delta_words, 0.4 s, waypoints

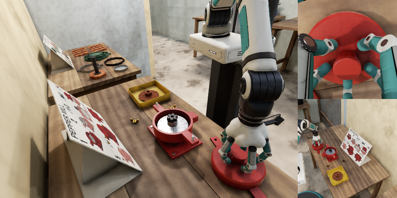R 239 461 341, 0 100 0, -65 0 -76, 61, tips 0 -39 146, 37 -12 146, 23 31 146, -22 32 146, -37 -12 146. Camera 517, -5 54 84, 99 10 0

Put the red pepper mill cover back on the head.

R right 0 close 27t500515500i486504500m492489500r508488500l515504500
